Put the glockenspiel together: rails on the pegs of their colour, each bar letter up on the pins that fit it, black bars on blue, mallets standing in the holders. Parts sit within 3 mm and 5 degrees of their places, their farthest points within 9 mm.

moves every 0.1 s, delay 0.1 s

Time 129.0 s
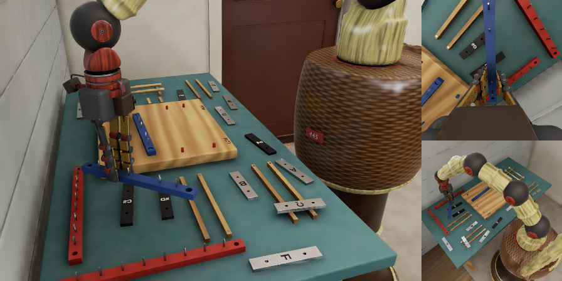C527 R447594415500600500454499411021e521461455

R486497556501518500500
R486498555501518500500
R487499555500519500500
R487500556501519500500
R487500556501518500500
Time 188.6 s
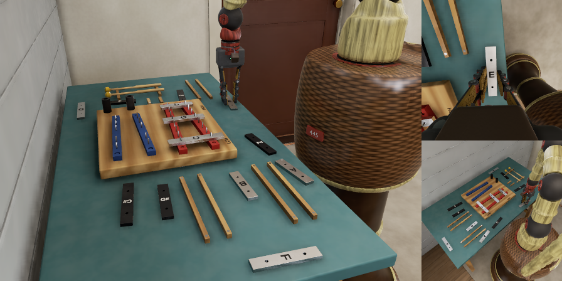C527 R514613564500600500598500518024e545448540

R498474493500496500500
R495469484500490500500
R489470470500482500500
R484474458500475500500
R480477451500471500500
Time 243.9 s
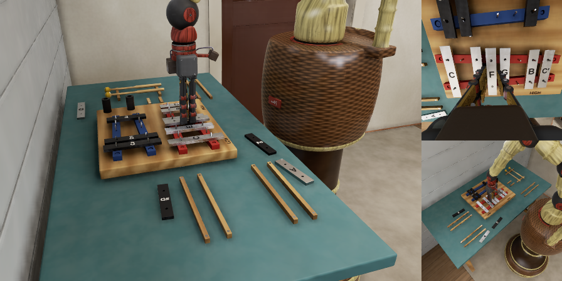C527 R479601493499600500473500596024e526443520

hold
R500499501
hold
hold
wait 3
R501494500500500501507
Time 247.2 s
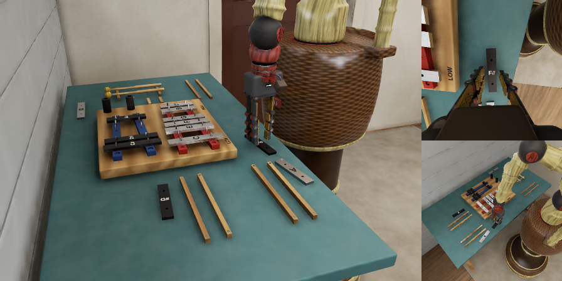C527 R531614481500600500590500544036e548444504

R500505501
hold
R500499501
hold
R500499501500500500479
R500499501
hold
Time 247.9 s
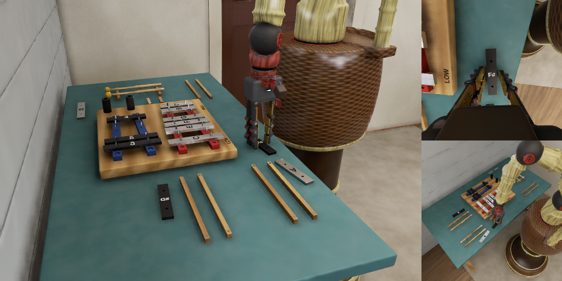C527 R531615481500600500590500544036e547445503

hold
hold
hold
hold
hold
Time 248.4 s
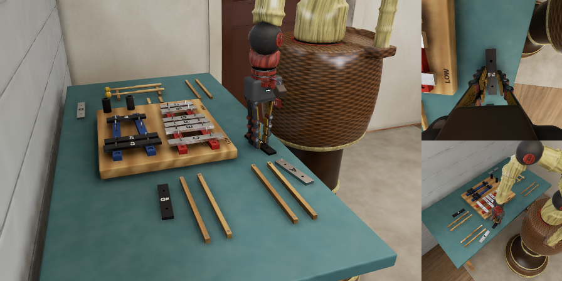C527 R531615481500600500590500544024e547445503

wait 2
R500493501
R499485501
R494473501500497500500
R487466502500494500500
R473464502500488500500
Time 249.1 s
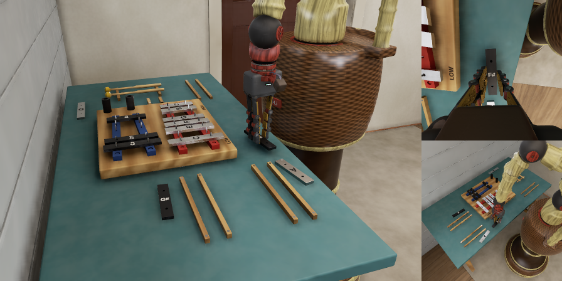C527 R529607481500600500589500546024e550438509

R461466503500483500500
R453468503500480500500
R451471504501479500500
R448480504501477500500
R445489503500476501500
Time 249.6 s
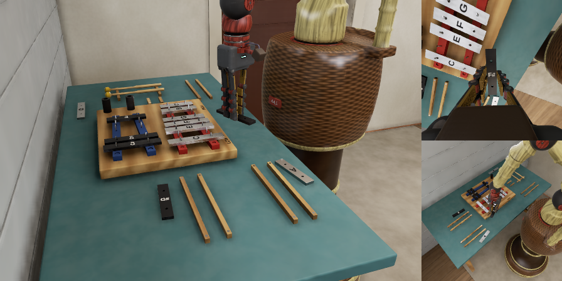C527 R508591482501600500570500572024e544432518

R444495503500475501500
R444497504500475501500
R443499504500475501500
R443501504500476501500
R444502504500476502500
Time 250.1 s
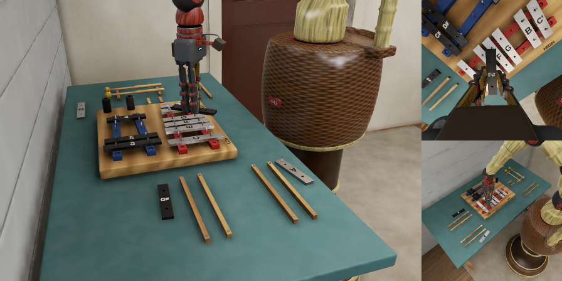C527 R475589483501600500528500596024e529438519

R444502504500475502500
R444503504500475501500
R445505503500476501500
R449508503500478501500
R456510503499480501500
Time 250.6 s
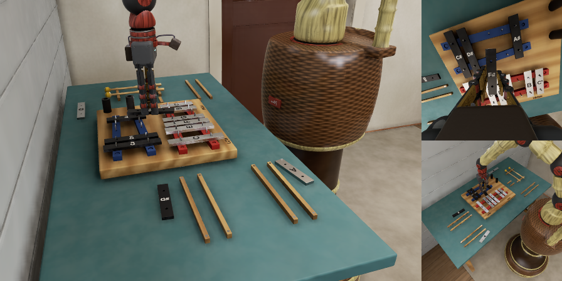C527 R449591485500600500489500599024e514450519

R471512502499486501500
R485511501500493502500
R496507501
R500502500500499501500
hold
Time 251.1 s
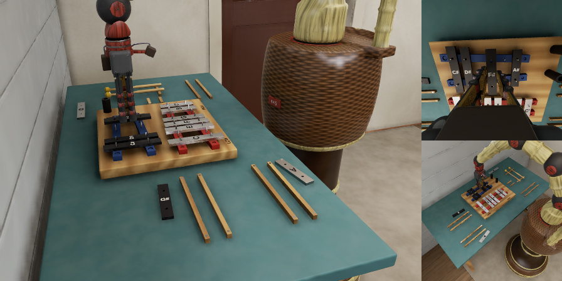C527 R438596486499600500472499596024e508456519

hold
hold
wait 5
R501500501500501499500
R501501501
R501503501
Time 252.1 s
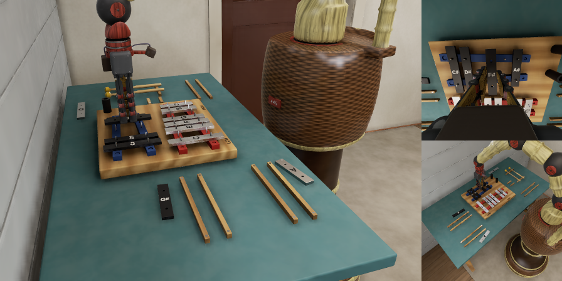C527 R438596486500600500472500596024e508457519

R501505501
R501505501
R501505500
R501504500
R501505501
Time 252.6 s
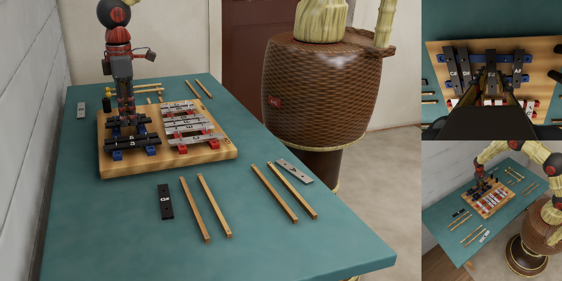C527 R438599485500600500472500596024e507458518

R501504501
R501505501
R501505500
R501504500500500500510
R501501501500500500507
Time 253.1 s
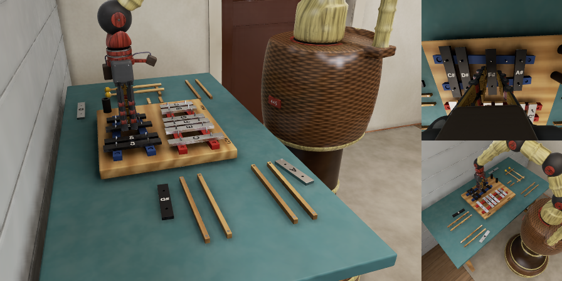C527 R438602485500600500472500596024e506460518

hold
hold
hold
R500499500
hold
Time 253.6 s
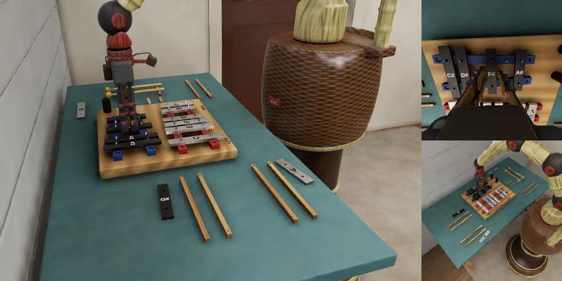C527 R438602486500600500472500596031e506460518

hold
hold
R501493501500500500505
R501486500
R502478496500503500500
R506475490500507500500
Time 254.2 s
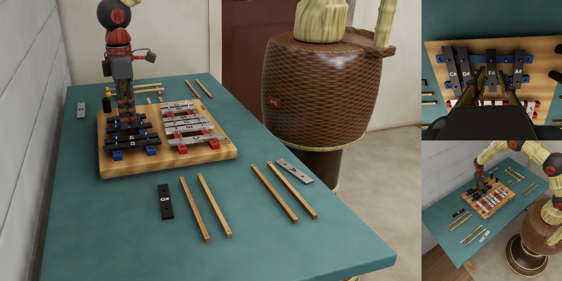C527 R439596484500600500475500597031e507457518

R511479477500516500500
R516487466500523500500
R520492456500529500500
R522493453500532500500
R523495452500533500500
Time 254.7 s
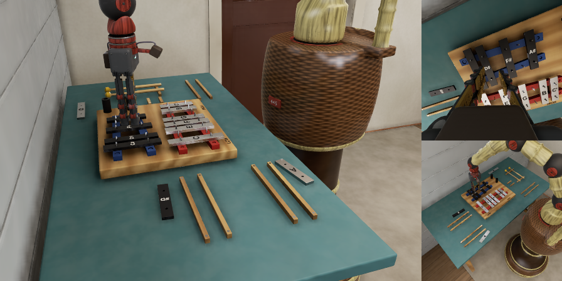C527 R447590467500600500515500599036e514454510

R522497452500533500500
R522499451499533500500
R522502452499533500500
R522508453499533500500
R521515454499532500500
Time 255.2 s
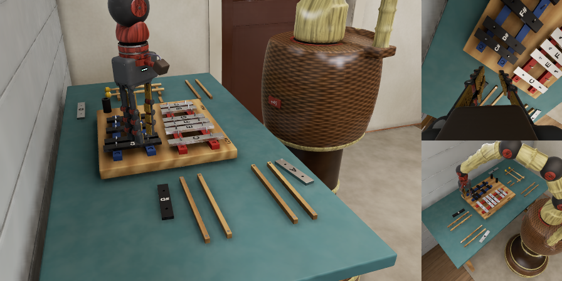C527 R459592439500600501572500569036e520458496

R521520456499531500500
R520521457499530500500
R519521460499528500500
R517519465499525500500
R512514475499519500500
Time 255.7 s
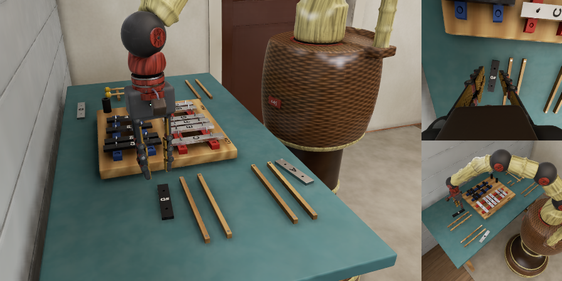C527 R468602419500600501595500530036e523471482

R507508485499512500500
R503503494
hold
hold
hold
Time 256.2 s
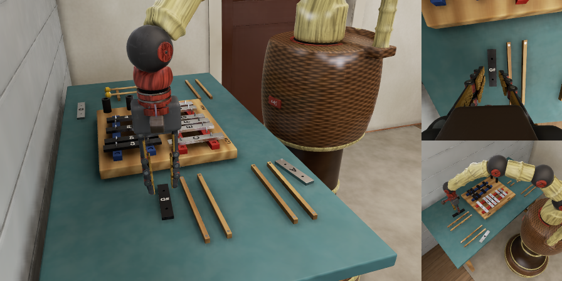C527 R470605415500600500598500520036e524474480

R500499501
hold
hold
R499499502
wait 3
R502504501
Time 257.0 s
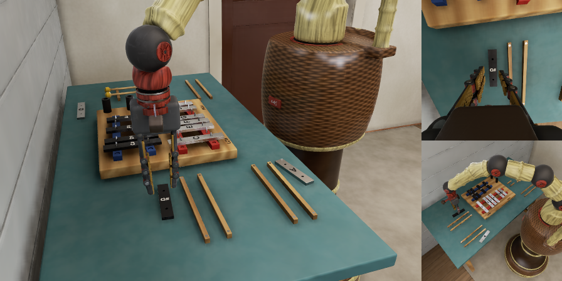C527 R469605415500600500598500520036e523474480

R503509501
R503516502
R501518501
R501516501
R501511501
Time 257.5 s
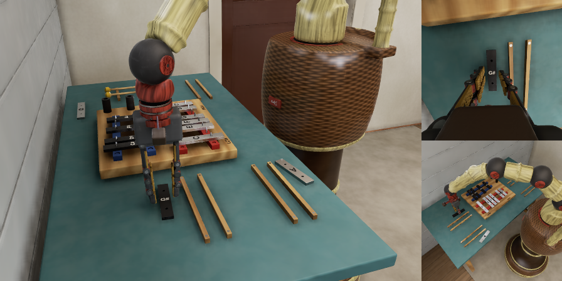C527 R470612415500600500598500520036e523479478

hold
R501501502
hold
hold
R500499501500500500479
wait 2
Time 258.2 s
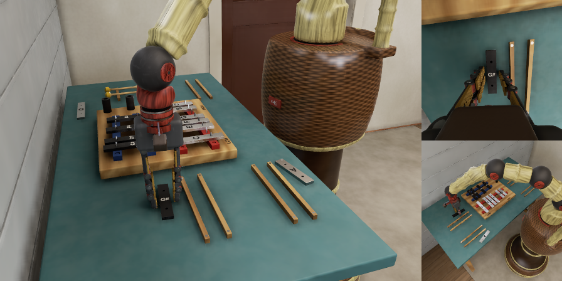C527 R470614415500600500598500520036e522480478

hold
hold
hold
hold
hold
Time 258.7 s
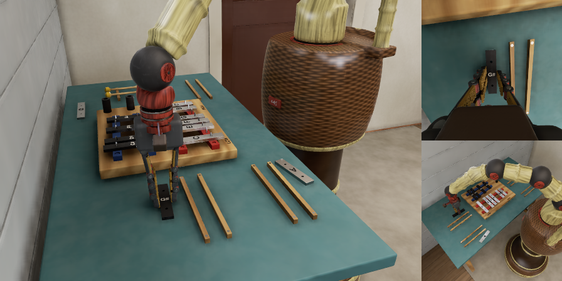C527 R470614415500600500598500520024e522480478

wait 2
R500493501
R500485502
R498474506500497500500
R495467512500494500500
R490465524500487500500
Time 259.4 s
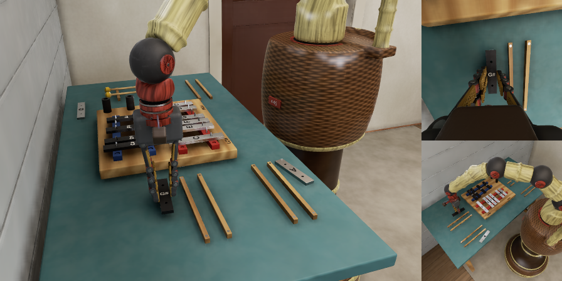C527 R469605417500600500597500524024e523473481

R486467535500480500500
R483469542500476500500
R482471543500475500500
R481478545501474500500
R480486548501472500500
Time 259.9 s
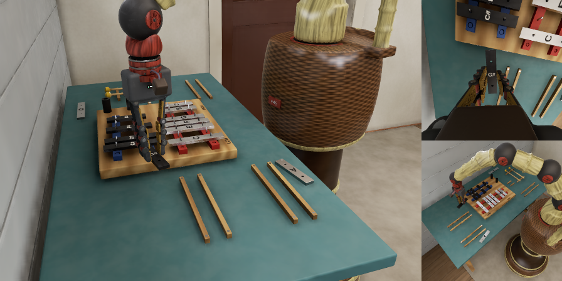C527 R461590437499600499579501561024e521458495

R480492550501471500500
R479495550501471500500
R479498550501470500500
R479500550501470500500
R479501550500470500500
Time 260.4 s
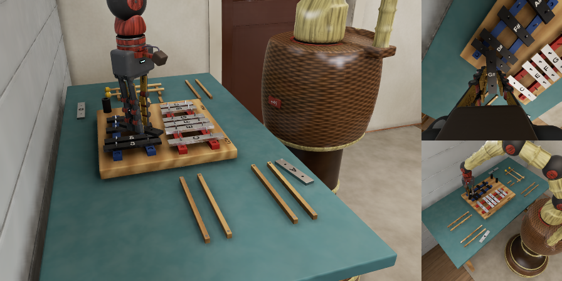C527 R451589460500600500542500591024e516453508

R479502550500471500500
R479504550500471500500
R479504549501471501500
R481507545501473501500
R485509538500477501500
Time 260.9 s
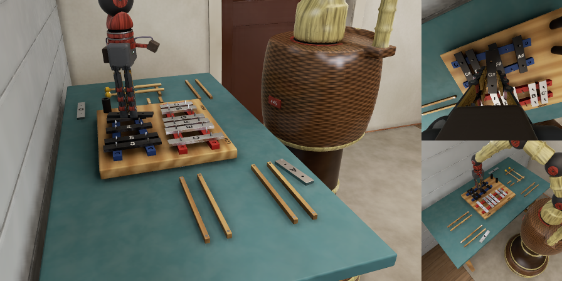C527 R439591485500600500491500600024e510453520

R490512525500485500500
R495511514501492501500
R499507505
R501501501500499501500
hold
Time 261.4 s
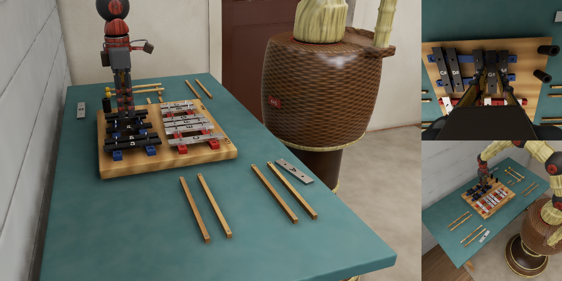C527 R435596494499600500472499596024e507455523

hold
hold
hold
hold
R501499500
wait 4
R501500501500500499500
R502502501
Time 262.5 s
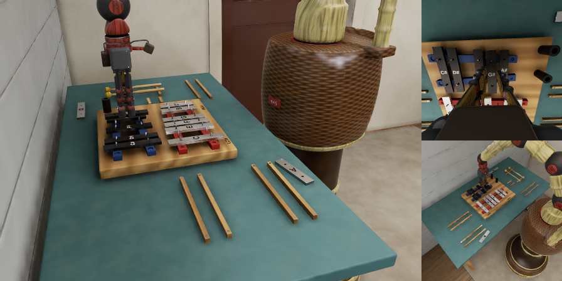C527 R436596494500600500472500596024e507455523

R501503501
R501504500
R501504500
R501505500
R501504501
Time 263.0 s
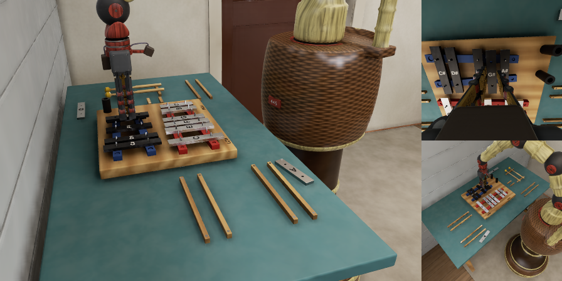C527 R436598494500600500472500596024e506457523

R501504501
R501504501
R501504501
R501504500
R501503500501500500510
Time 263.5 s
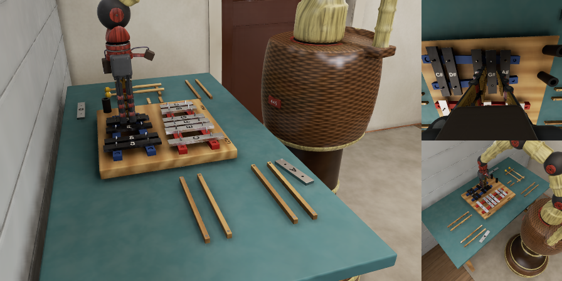C527 R436601494500600500472500596024e505458523

R501501500501500500505
hold
hold
hold
hold
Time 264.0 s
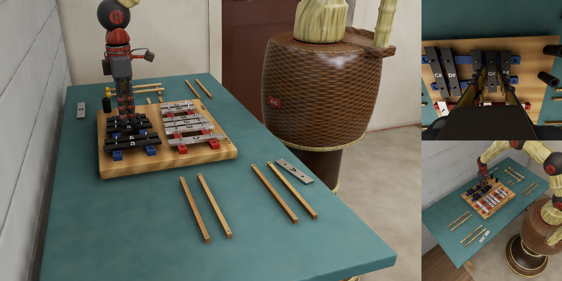C527 R436601494500600501472499596029e505459522

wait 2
R500494501499500500507
R499487502
R496478506500496500500
R491475511500491500500
R481478520500483500500
R472483529500476500500
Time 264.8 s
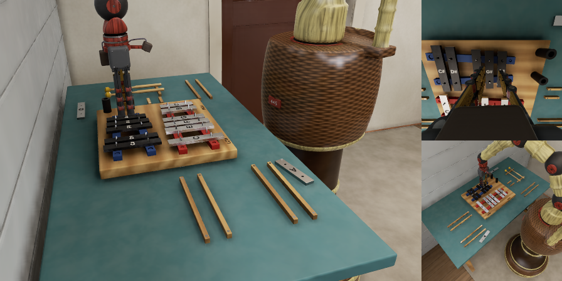C527 R432592499500600500460500592036e506454526

R466487536500471500500
R464490538500469500500
R464493539500467500500
R464495539500467501500
R464497539500467501500
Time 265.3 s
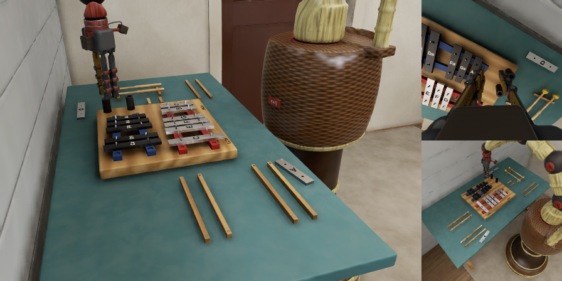C527 R415587516501600500421500561036e497459537

R464500538500467501500
R464504537500468501500
R466510537500469501500
R469519534500471501500
R472528530500474501500
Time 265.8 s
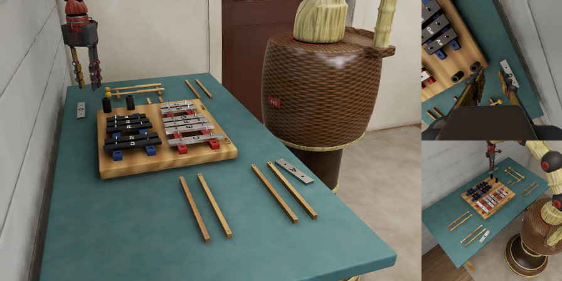C527 R396590535500600499400501509036e486473547

R475533526500477501500
R479530523501480501500
R485522517501486501500
R491513510500491501500
R496505504
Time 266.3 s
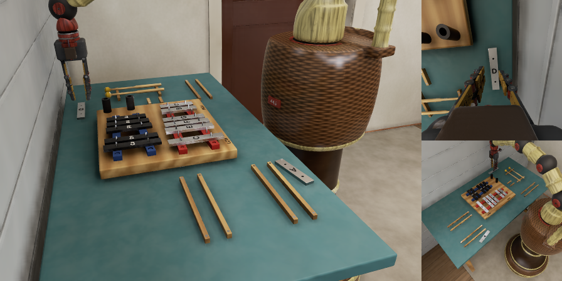C527 R384604547501600500403501474036e479492552

hold
hold
hold
hold
hold
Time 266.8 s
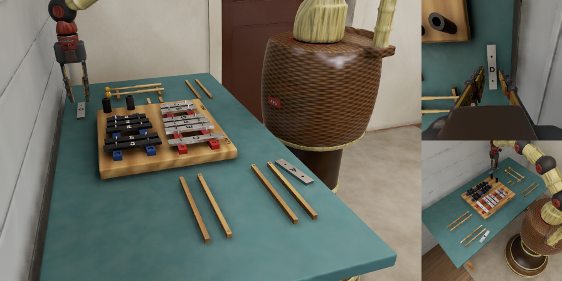C527 R384605548500600500404500472036e479493552

R502499499
hold
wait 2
R501503499
R500509499
R500516500
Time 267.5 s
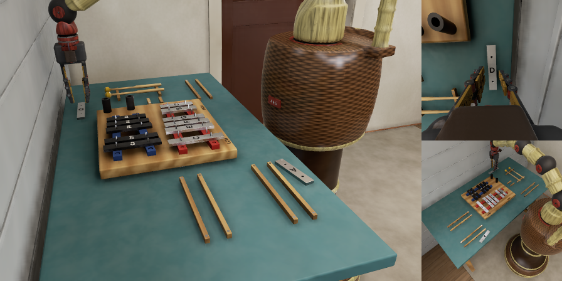C527 R384607548501600500404500472036e478494552

R500518500
R501515500
R501509499
R502503500
R502501500
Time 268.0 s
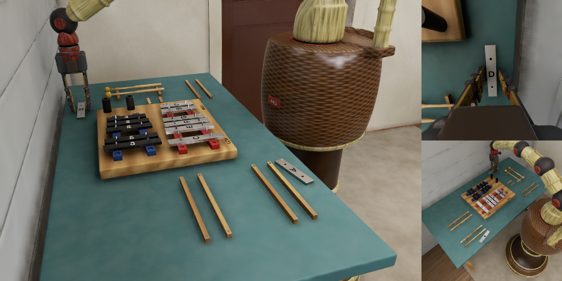C527 R383614548501600500404500472036e478499552

hold
hold
R501498500500499501479
hold
hold
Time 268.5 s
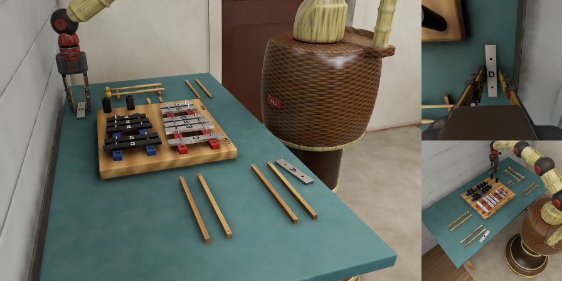C527 R383614548500600500404500471036e478499552

hold
hold
hold
hold
hold
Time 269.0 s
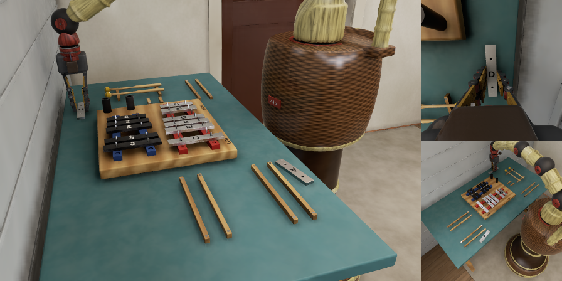C527 R383614548500600500404500471024e478499552

hold
hold
R502492499
R502484498500501500500
R506472496500503500500
R513464492500505500500
